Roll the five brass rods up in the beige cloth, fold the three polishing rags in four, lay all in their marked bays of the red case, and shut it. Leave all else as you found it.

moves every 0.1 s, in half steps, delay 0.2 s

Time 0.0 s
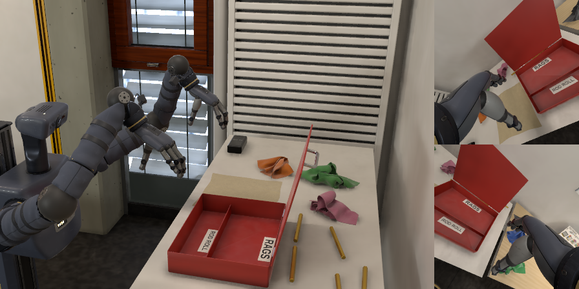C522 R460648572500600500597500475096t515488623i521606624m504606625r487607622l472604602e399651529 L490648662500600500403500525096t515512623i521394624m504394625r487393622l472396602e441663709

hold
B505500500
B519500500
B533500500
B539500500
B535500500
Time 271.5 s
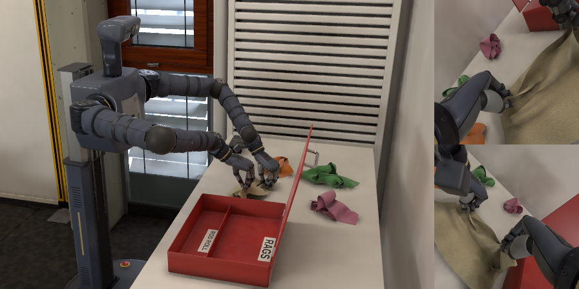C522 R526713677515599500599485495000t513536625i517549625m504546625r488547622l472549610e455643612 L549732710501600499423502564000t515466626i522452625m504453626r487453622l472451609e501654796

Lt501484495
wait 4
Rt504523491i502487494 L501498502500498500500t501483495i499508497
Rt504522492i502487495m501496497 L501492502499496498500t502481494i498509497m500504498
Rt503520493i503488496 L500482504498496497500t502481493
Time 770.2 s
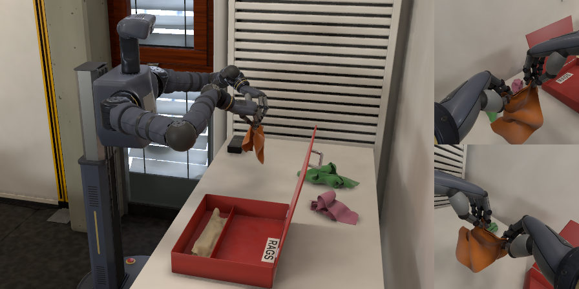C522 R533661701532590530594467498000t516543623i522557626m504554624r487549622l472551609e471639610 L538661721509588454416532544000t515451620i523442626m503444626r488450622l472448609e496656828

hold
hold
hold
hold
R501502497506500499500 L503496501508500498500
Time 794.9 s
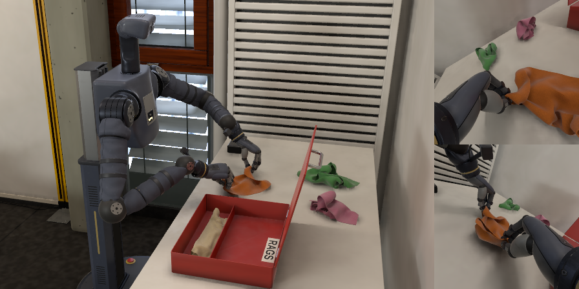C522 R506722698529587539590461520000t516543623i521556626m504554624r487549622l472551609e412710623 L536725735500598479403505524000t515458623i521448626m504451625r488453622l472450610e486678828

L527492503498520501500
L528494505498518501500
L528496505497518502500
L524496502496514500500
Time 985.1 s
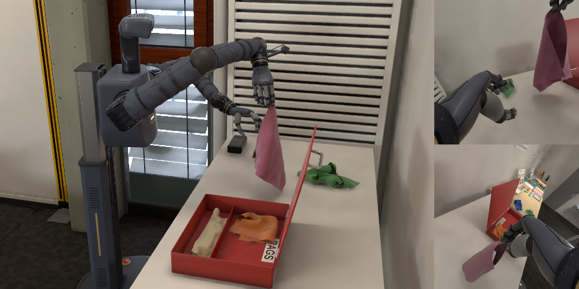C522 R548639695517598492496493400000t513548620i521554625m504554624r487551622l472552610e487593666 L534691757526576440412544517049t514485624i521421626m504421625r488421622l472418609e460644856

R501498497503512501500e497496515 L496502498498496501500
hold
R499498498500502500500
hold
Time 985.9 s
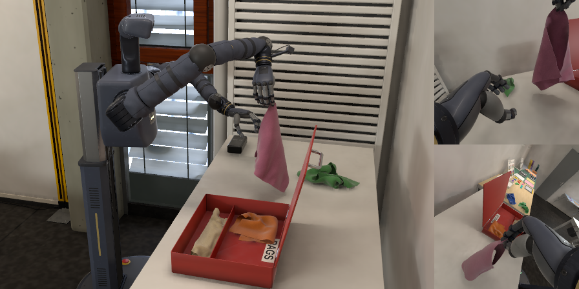C522 R548638695516598492482495402000t513548620i521553625m504554624r487551622l472552610e486592671 L533691756527575440411543514049t514485624i521421626m504421625r488421622l472418609e460645856

hold
hold
hold
hold
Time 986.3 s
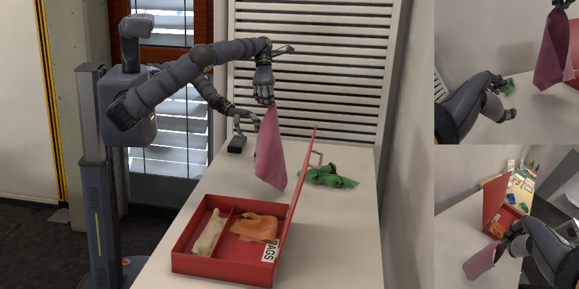C522 R548639695516598492482495402000t513548620i521553625m504554624r487551622l472552610e486592671 L533691756527575440411544514049t514485624i521421626m504421625r488421622l472418609e460645856

hold
hold
hold
hold
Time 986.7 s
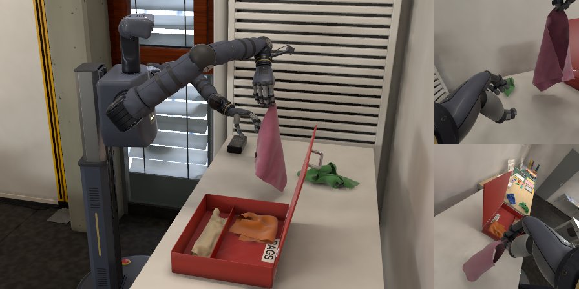C522 R548639695516598492482495402000t513548620i521553625m504554624r487551622l472552610e486592671 L533691756527575440411544514049t514485624i521421626m504421625r488421622l472418609e460645856

hold
hold
hold
hold
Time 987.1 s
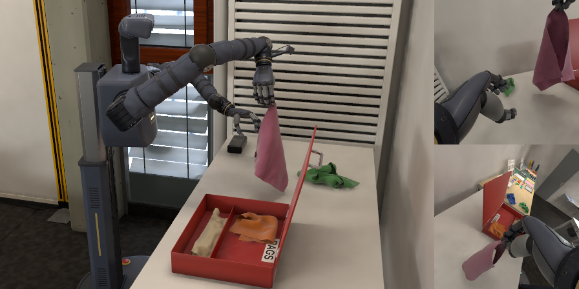C522 R548639695516598492482495402000t513548620i521553625m504554624r487551622l472552610e486592671 L533691756527575440411544514049t514485624i521421626m504421625r488421622l472418609e460645856

L498498492498494501500t501503500i500497500m500497500r500497500l500497500
L495494482494488501500
L490492471489480501500
L488488463487474501500t500501500
L489486460485472502500e548520470
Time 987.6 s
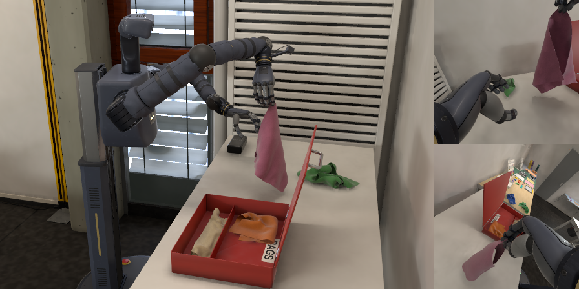C522 R548638695516598492482495402000t513548620i521553625m504554624r487551622l472552610e486592671 L533690754531573439410543507054t515488624i521419626m504419625r488418622l472416609e462646855

L489488460485470502500e557520463
L488488459485470502500
L490488458485472502500
L490488458485472502500
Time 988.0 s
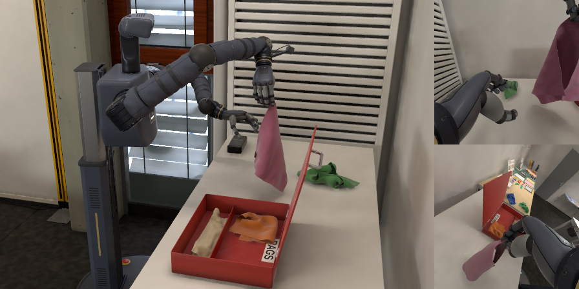C522 R548638695516598492482495402000t513548620i521553625m504554624r487551622l472552610e486592671 L531687745543567439411541482055t515488624i521418626m504418625r488418622l472415609e472650849

L490488458485470502500
L489486456486470503500e565536417
L490486455487472501500e560532408
L495486455487472498500e551536400
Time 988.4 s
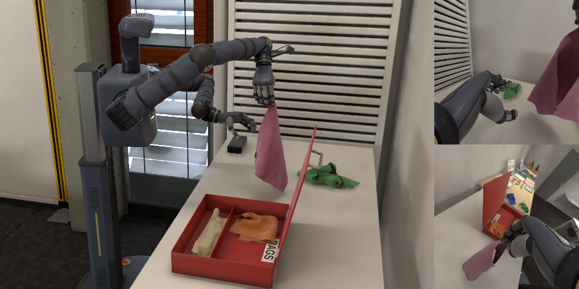C522 R548639695516598492482495402000t513548620i521553625m504554624r487551622l472552610e486592671 L529684736555560442417536458055t515488624i521418626m504418625r488418622l472415609e485659835

L497488454489470497500e543538395
L500488452491470496500e529552394
L502486448490472494500e491606395
L507486448490472494500e445652388
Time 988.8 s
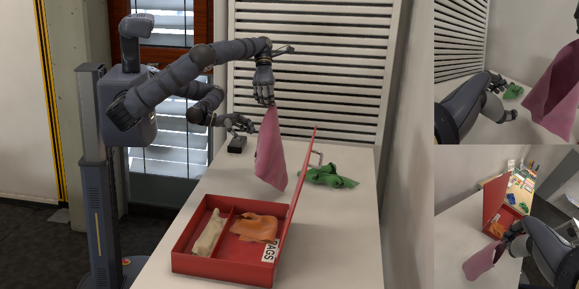C522 R548638695516598492482495402000t513548620i521553625m504554624r487551622l472552610e486592671 L528681726568554450429532438055t515488624i521418626m504418625r488418622l472415609e497667814

L512488452490470494500e430638381
R498500501 L516490452490468494500e440590380
L519488448489470493500e453552382
L515488454492476493500e466526404
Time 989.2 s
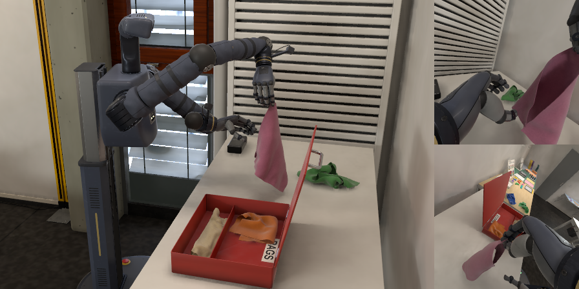C522 R548639695516598492482495402000t513548620i521553625m504554624r487551622l472552610e486592671 L530678716579549463445528421055t515488624i521418626m504418625r488418622l472415609e489693789

L511492466494482494500e479510431
L505494481496490498500e490502462
L501498495499496498500
hold
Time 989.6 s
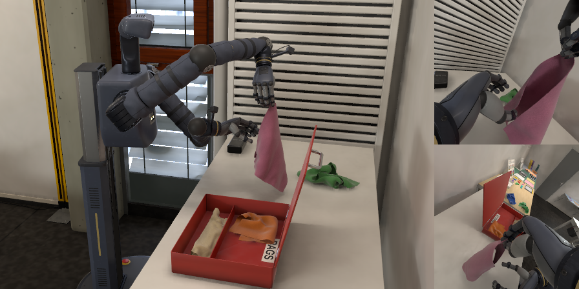C522 R548639695516598492482495402000t513548620i521553625m504554624r487551622l472552610e486592671 L534675707586544474461525412055t515488624i521418626m504418625r488418622l472415609e481700768

L500500500
hold
hold
hold
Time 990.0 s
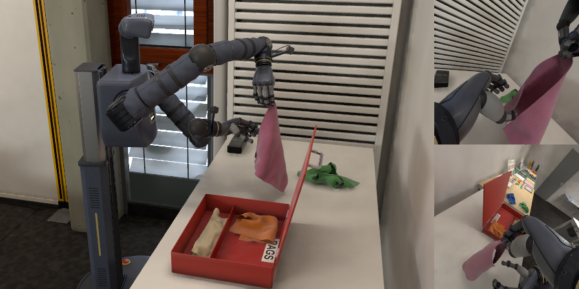C522 R548639695516598492482495402000t513548620i521553625m504554624r487551622l472552610e486592671 L534675707586544475462525411055t515488624i521418626m504418625r488418622l472415609e481700766

hold
L504500500
L512502498e509492504
L519502496e515486505
L521502497e515486505
L523504496e515486505
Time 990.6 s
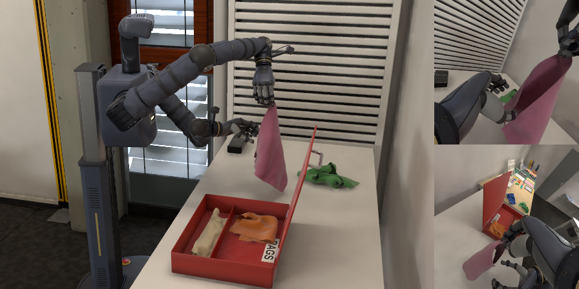C522 R548639695516598492482495402000t513548620i521553625m504554624r487551622l472552610e486592671 L535675706586543475461525411055t515488624i521418626m504418625r488418622l472415609e481699766

L523506496e516486504
L526506497e520482507
L526506497e523478508
L525506495e520478507
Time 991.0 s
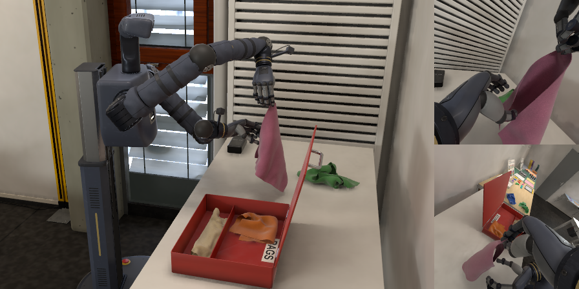C522 R548639695516598492482495402000t513548620i521553625m504554624r487551622l472552610e486592671 L540676705587543475462526411055t515488624i521418626m504418625r488418622l472415609e485696767

L521510497e513484506
L513512502e509490508
L505514504e507496512
L500516507e497506511
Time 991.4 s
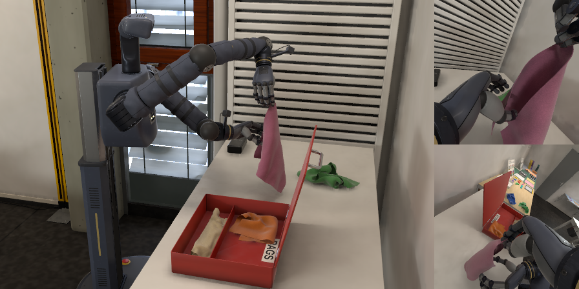C522 R548639695516598492482495402000t513548620i521553625m504554624r487551622l472552610e486592671 L546678705587543475462525411055t515488624i521418626m504418625r488418622l472415609e489692769

L499518510e487518510
L495522512e477528508
L494524513e472532507
L493520511e474528508
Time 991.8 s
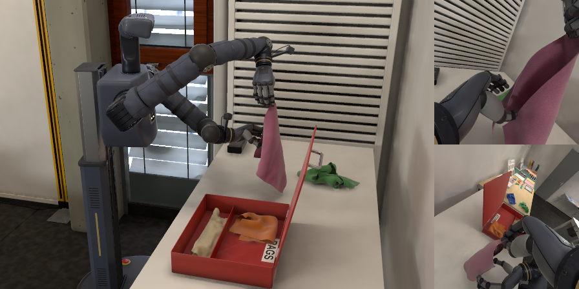C522 R548639695516598492482495402000t513548620i521553625m504554624r487551622l472552610e486592671 L546682706587543475461525411055t515488624i521418626m504418625r488418622l472415609e488693771

L493514508e481522506
L496506505e489512504
hold
L500500500
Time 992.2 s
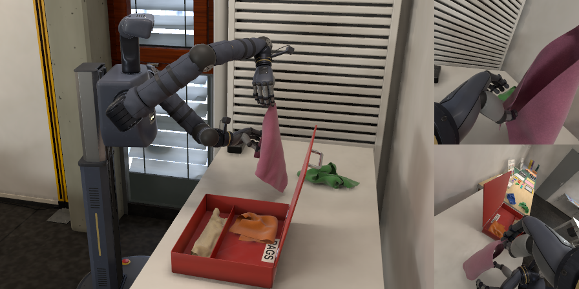C522 R548639695516598492482495402000t513548620i521553625m504554624r487551622l472552610e486592671 L545686708586544475461525411055t515488624i521418626m504418625r488418622l472415609e483699772

hold
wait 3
L498502501
L496506505
L495510507
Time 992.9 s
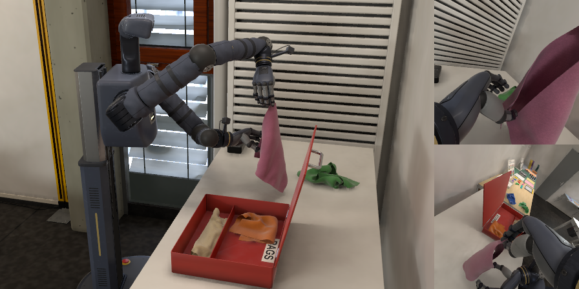C522 R548639695516598492482495402000t513548620i521553625m504554624r487551622l472552610e486592671 L545686709586544475461525411055t515488624i521418626m504418625r488418622l472415609e483699772

L495512507
L495510507
L496508505
hold
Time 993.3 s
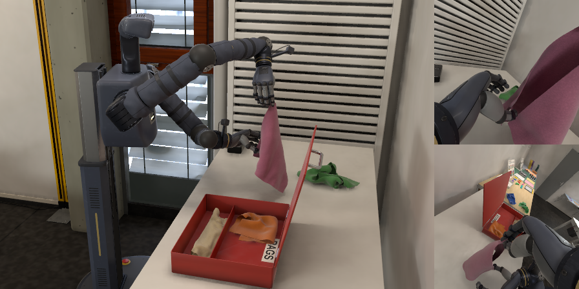C522 R548639695516598492482495402000t513548620i521553625m504554624r487551622l472552610e486592671 L544689710586543475461525411055t515488624i521418626m504418625r488418622l472415609e482701774

hold
hold
hold
hold
